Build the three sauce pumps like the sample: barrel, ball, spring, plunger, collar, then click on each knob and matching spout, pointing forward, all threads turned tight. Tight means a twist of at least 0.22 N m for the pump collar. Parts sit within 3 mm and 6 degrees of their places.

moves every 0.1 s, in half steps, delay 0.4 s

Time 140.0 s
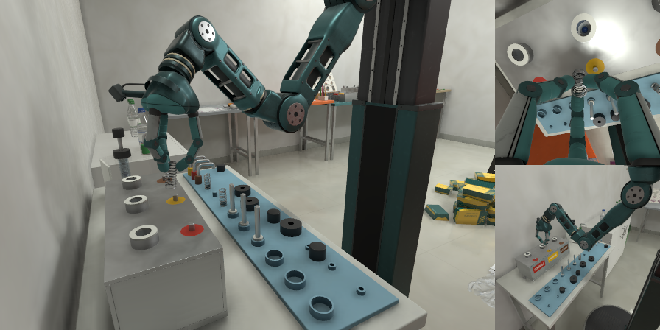C519 R463539368489599488541515590017t500486653i515509653m484509651e521522418

R494506456497500503500
R497502477t500508496i490494495m508496496
R499502493t500506497i492495496m506497497
hold
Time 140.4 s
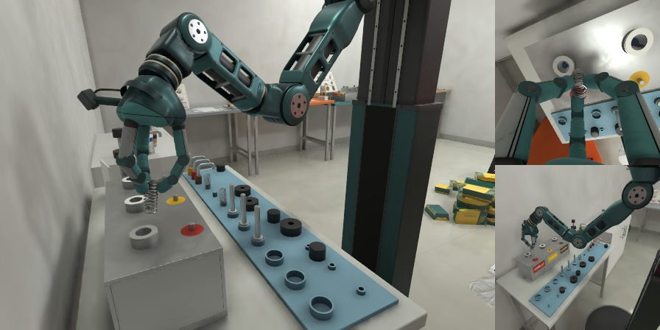C519 R461541348486598486539518590016t500486652i515509653m484509651e521517410

Rm507496497
hold
hold
R500508500501500503500
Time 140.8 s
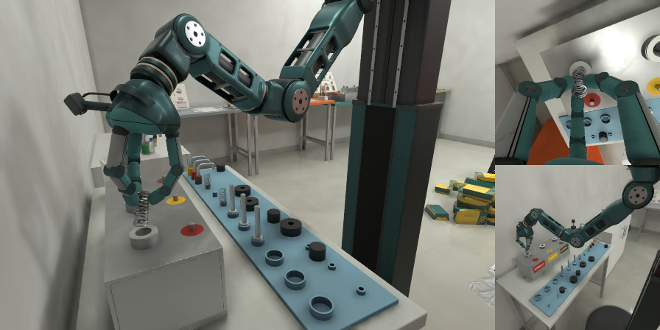C519 R460542344485598485539520590017t500486652i515509653m484509652e521516408

R501516498502502505500
R503516499
R500512500
R502506505
R506504507501500498500
